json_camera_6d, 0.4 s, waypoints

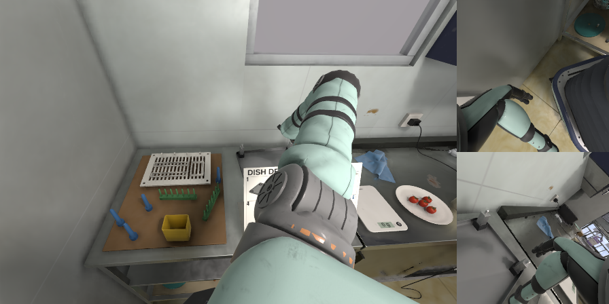R 332 11 836, -2 75 67, 96 -17 21, 80, tips 12 -7 104, 18 85 106, 3 86 106. L -236 901 417, 67 53 52, 74 -43 -51, 81, tips 13 10 103, 18 -89 104, 3 -90 105. Base. Head -59 40. Camera 1496, 2 -75 -66
{"right": {"position": [0.332, 0.011, 0.836], "rotation": [-0.272, -0.644, 0.715, 0.962, -0.170, 0.213], "gripper": 0.080, "thumb": [0.012, -0.007, 0.104], "index": [0.018, 0.085, 0.106], "middle": [0.003, 0.086, 0.106]}, "left": {"position": [-0.236, 0.901, 0.417], "rotation": [0.044, -0.732, 0.679, 0.743, -0.431, -0.513], "gripper": 0.081, "thumb": [0.013, 0.010, 0.103], "index": [0.018, -0.089, 0.104], "middle": [0.003, -0.090, 0.105]}, "base": [0.000, 0.000, 0.000], "head": [-1.027, 0.703]}

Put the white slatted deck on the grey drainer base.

{"right": {"position": [0.182, 0.005, 0.835], "rotation": [-0.594, -0.545, 0.593, 0.804, -0.378, 0.458], "gripper": 0.081, "thumb": [0.012, -0.009, 0.104], "index": [0.018, 0.087, 0.105], "middle": [0.003, 0.088, 0.106]}, "left": {"position": [-0.236, 0.901, 0.417], "rotation": [0.044, -0.732, 0.680, 0.742, -0.432, -0.513], "gripper": 0.081, "thumb": [0.013, 0.010, 0.103], "index": [0.018, -0.089, 0.104], "middle": [0.003, -0.090, 0.105]}, "base": [0.000, 0.000, 0.000], "head": [-1.025, 0.702]}
